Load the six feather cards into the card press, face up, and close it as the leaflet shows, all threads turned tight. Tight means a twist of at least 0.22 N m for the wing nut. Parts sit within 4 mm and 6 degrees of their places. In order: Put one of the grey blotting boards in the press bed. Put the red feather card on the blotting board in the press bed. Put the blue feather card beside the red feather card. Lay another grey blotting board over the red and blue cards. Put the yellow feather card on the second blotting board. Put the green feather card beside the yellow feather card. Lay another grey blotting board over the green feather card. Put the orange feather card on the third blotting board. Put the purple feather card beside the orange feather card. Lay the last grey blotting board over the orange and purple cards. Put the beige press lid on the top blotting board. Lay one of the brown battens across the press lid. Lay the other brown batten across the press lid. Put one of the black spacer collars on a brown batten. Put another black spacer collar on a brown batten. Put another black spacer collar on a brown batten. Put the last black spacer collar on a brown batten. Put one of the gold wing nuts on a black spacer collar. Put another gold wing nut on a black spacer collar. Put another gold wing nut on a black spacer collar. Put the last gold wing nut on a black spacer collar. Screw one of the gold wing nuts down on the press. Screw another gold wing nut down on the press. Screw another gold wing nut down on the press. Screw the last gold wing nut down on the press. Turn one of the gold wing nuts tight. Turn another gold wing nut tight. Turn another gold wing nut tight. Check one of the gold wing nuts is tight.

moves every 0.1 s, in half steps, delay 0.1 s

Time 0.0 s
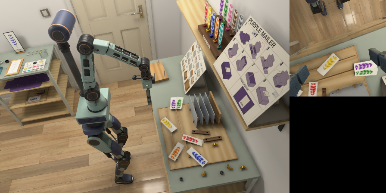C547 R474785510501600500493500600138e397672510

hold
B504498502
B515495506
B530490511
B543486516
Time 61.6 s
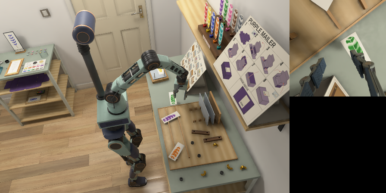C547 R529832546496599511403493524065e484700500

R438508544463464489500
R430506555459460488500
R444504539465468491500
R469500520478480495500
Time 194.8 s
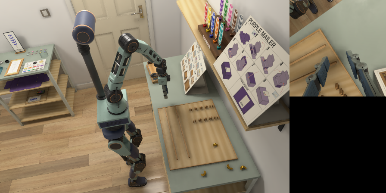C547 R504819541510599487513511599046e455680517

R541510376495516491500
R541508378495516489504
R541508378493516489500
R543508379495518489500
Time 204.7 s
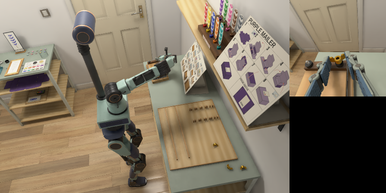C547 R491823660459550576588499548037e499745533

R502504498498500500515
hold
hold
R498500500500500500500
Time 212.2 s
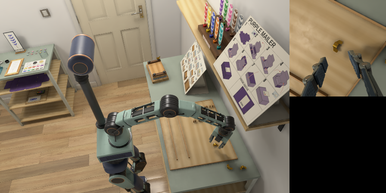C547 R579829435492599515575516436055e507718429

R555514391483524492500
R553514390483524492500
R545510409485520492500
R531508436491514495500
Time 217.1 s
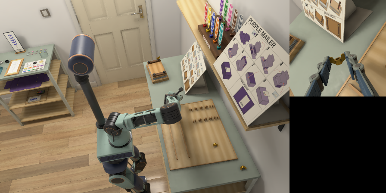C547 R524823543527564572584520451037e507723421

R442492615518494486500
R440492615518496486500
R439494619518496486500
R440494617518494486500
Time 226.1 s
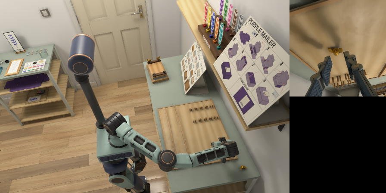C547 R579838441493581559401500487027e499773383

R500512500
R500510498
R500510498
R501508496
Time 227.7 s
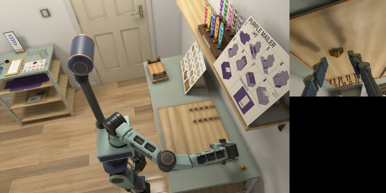C547 R580838439493581559401500489054e498773382

R498506514490500499500e504498503
R497514524480502499500
R499520524484502498500
R498522512492500499500
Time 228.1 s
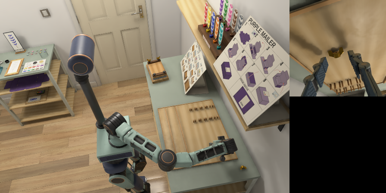C547 R579840442494586552401500489054e499772383

R499514504
R500504502498500500500
hold
hold
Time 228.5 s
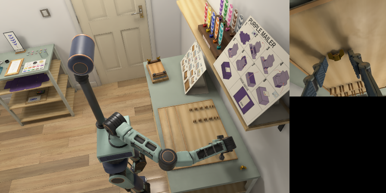C547 R579843443494587549401500489054e499772383

hold
R500500500500500500470
hold
hold
hold
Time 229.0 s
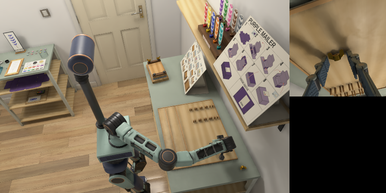C547 R579843443494587549401500489040e499772383

hold
hold
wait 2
R483480508
R463466517
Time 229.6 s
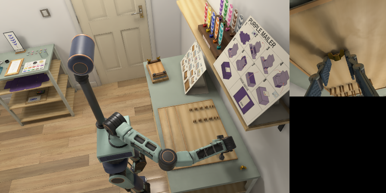C547 R579843443494587549401500489036e499772383

R457490516
R466524513e480522481
R481526509e487522490
R494510503502500500515
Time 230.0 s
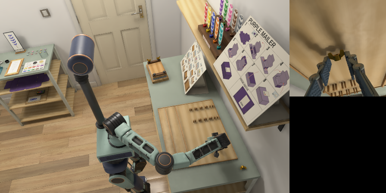C547 R571841447495587549401500490036e495771377

hold
hold
hold
hold
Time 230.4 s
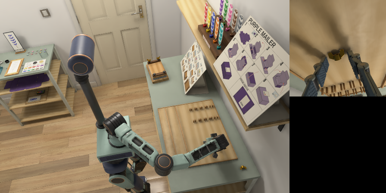C547 R571843447495587550401500490052e494772377

hold
R500476498
R501452494
R502450486500500500503
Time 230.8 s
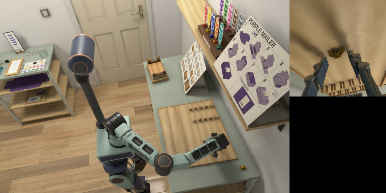C547 R571839447495587550401500490052e494771377

R502466482
R502482486
hold
R500498500
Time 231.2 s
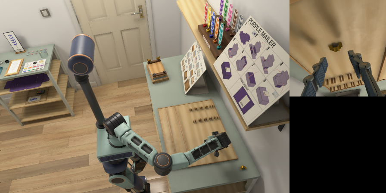C547 R571833444495587550401500490055e493766375

hold
R500500500
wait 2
R498522502498522500500e480512481
R497544504498542500500
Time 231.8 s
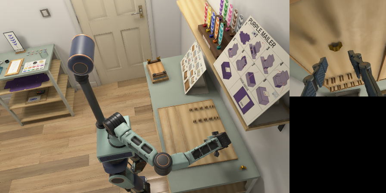C547 R571832444495587550401500490055e493766375

R497548506500540500500
R499540508502526500500
R501524506502514500500
R500508502500504500471
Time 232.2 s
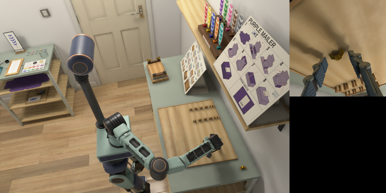C547 R570842445508587549401500516055e488770370

hold
hold
R500500500
hold
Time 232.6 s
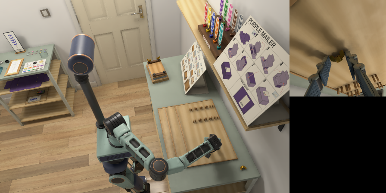C547 R571843445509587549402500518038e488770370

hold
hold
hold
R500500500500500500516
hold
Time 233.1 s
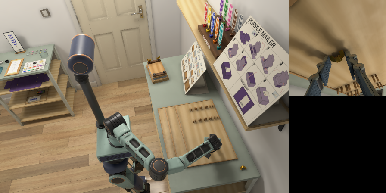C547 R570843445509587549402500518038e488770370

hold
hold
R500498500508490501500
R500494498522472501500
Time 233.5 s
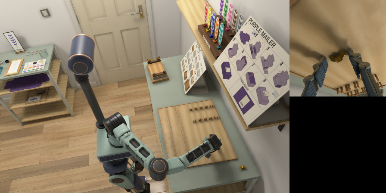C547 R570843445508587549401500517054e488770370

R502492498532462500500e515560526
R502494500534460501500
R500496500526470500500
R500498500512486498500
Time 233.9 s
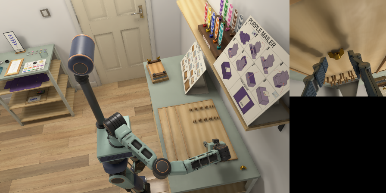C547 R571841445491573568401498489054e491780375

hold
hold
hold
hold
R500508502500506500500
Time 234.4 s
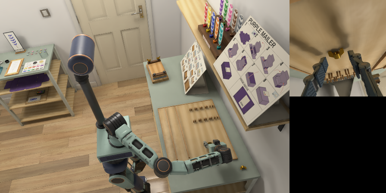C547 R571841445490571570401500486054e492782378

R500514502500510500500
R498510502e493498491
hold
hold
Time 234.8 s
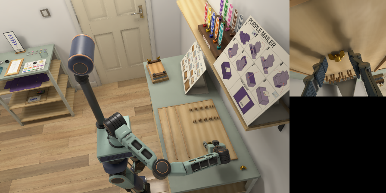C547 R570843445493571570400500490054e491782376

hold
R500500500500500500470
hold
hold
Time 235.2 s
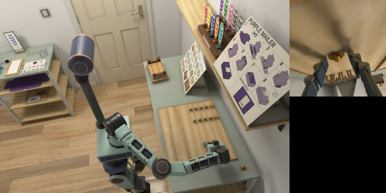C547 R570843445493571570400500490048e491782376

hold
hold
hold
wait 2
R494466513503508508500
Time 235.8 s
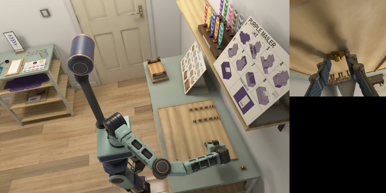C547 R570843445493571570400500490036e491782376

R487434535503518521500
R472434571504528533500
R458454603506534543500e502488498
R452472617507538549500e505498505
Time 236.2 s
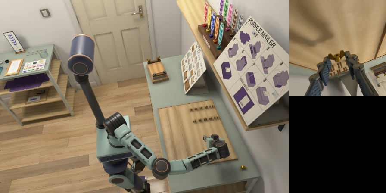C547 R567833454492569572401485503036e490776374

R451480620507538551500e509496509
R451484620507536551500e516496516
R449486624507536553500e523494523
R451488622507534553500e523494525
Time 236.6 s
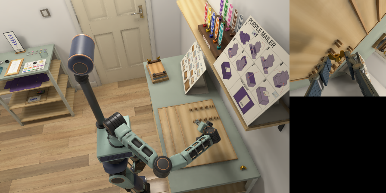C547 R557828480489562578418450528036e493775376

R451488622505534555500e528492532
R451490619503532555500e531490539
R451490620503532555500e534488545
R451490622504530557500
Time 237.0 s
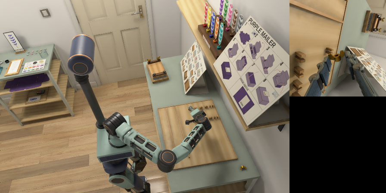C547 R546825507485554583454422543036e499773383

R451490622504530557500
R451490624502528557500
R451488624500526559500
R453488621500526559500e532504579
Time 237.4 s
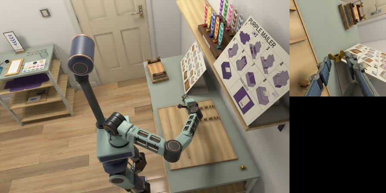C547 R535823534483546587501411546036e508770397

R453490619502524559500e527512582
R451490622502522559500e524512590
R451492622500522559500e519512594
R451490624500520561500e513518597
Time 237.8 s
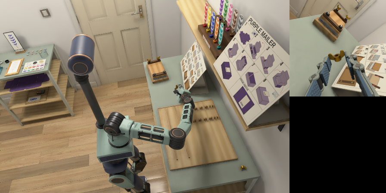C547 R525820560480537591547422542036e514770416

R453492623500518561500e506526602
R451494622498516562500e498532603
R451496624498516562500
R451502622498516560500
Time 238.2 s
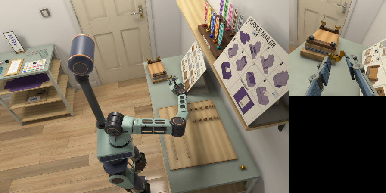C547 R514819587477528593582454534036e516775438

R456512615498514558500
R463522590497510548500
R475530561499508534500
R490520529500504518500
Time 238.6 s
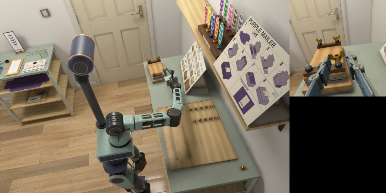C547 R504821611475520595596493527036e511784460

R499508508
hold
hold
R502504500500498502500
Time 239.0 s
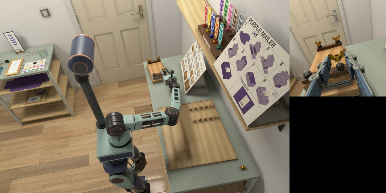C547 R502823615475518595597501525036e508787464

R502508500499494504500
R502508500
R500508500
hold
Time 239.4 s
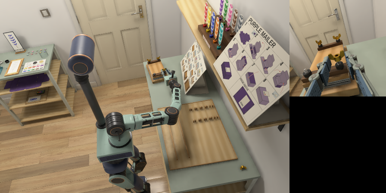C547 R503825615472518594596503528036e508787466

R500504500
R499502504
R497502508
R497504504
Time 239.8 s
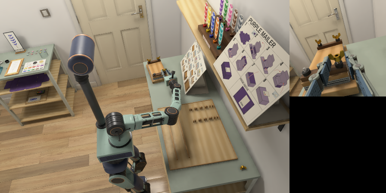C547 R503826615472518594596502528036e507788466

R500504498
R503508496
R503510496
hold
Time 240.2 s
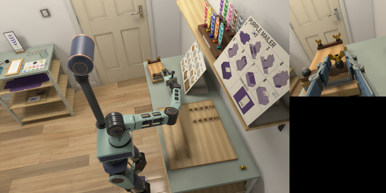C547 R502826615472518594596503528036e507788466

hold
R502500498500500500515
hold
hold
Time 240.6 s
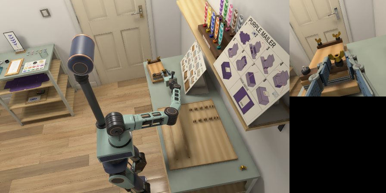C547 R502827615472518594596503528038e507789466

hold
hold
hold
R511476475495502503500
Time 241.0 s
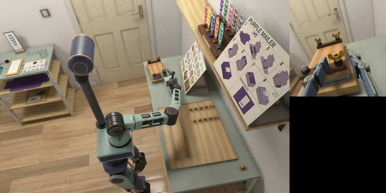C547 R503827615472518594596503528052e507789466

R525460447491506507500
R542472415483510508500
R553496396476512511497
R560506387476514511500
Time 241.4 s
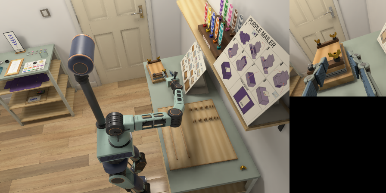C547 R509822601477525594597509522052e513779455

R560508387476514511496
R556508389476514513500
R558510387476516513500e500416427
R560510385476518511500e493418432
